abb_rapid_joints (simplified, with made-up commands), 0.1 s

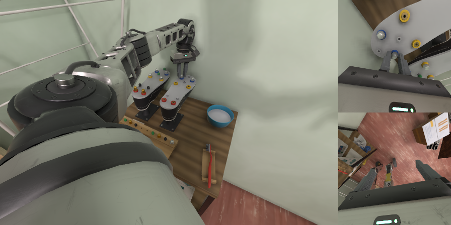R joints -27 136 23 117 -57 63 -140, 379 -270 263, 0 0 -100, 0 -100 0, 110. L joints 78 59 -69 41 -102 92 57, 483 582 178, 0 0 -100, -97 24 0, 20. Torso joints 474. Base. Head 58 44. Camera 84 69 530, 38 61 -69, 85 -53 0
T_ROB_R: MoveAbsJ [-27.5,135.7,23.0,117.4,-57.4,63.0,-140.3], v10, fine, tool0;
T_ROB_R: g_MoveTo 110.0;
T_ROB_L: MoveAbsJ [77.9,59.0,-68.9,41.2,-102.3,92.2,56.7], v10, fine, tool0;
T_ROB_L: g_MoveTo 20.4;
Set_torso [473.5];
Set_base [0.0,0.0,0.0];
Set_head [57.8,44.0];

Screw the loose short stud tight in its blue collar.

T_ROB_L: MoveAbsJ [77.9,59.0,-68.9,41.2,-102.3,92.2,56.9], v10, fine, tool0;
T_ROB_L: g_MoveTo 27.4;
Set_base [-0.2,0.1,0.0];
